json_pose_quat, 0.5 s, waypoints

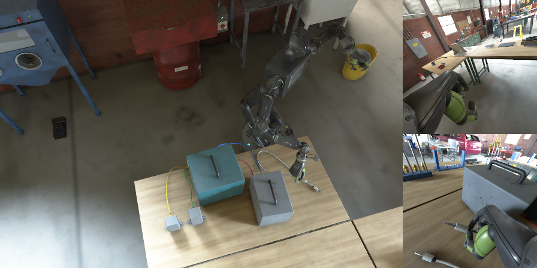R 537 -519 118, 46 -3 -89, -8 -100 -1, 0, tips 17 36 106, 19 53 108, 7 45 63, -10 43 56, -22 42 51. L 401 299 337, 34 -24 -91, -91 -32 -26, 15, tips 17 -26 107, 17 -68 108, 6 -43 75, -10 -40 67, -21 -39 59. Base. Camera 668 -1433 2040, -38 34 -86, 74 67 -6
{"right": {"position": [0.537, -0.519, 0.118], "rotation": [0.006, 0.971, -0.042, 0.235], "gripper": 0.000, "thumb": [0.017, 0.036, 0.106], "index": [0.019, 0.053, 0.108], "middle": [0.007, 0.045, 0.063], "ring": [-0.010, 0.043, 0.056], "little": [-0.022, 0.042, 0.051]}, "left": {"position": [0.401, 0.299, 0.337], "rotation": [0.004, -0.785, 0.581, -0.215], "gripper": 0.015, "thumb": [0.017, -0.026, 0.107], "index": [0.017, -0.068, 0.108], "middle": [0.006, -0.043, 0.075], "ring": [-0.010, -0.040, 0.067], "little": [-0.021, -0.039, 0.059]}, "base": [0.000, 0.000, 0.000]}

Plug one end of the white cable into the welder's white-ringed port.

{"right": {"position": [0.469, -0.504, 0.186], "rotation": [-0.005, 0.959, 0.000, 0.284], "thumb": [0.020, 0.055, 0.095], "index": [0.023, 0.036, 0.096]}, "left": {"position": [0.400, 0.299, 0.337], "ring": [-0.010, -0.040, 0.066]}}
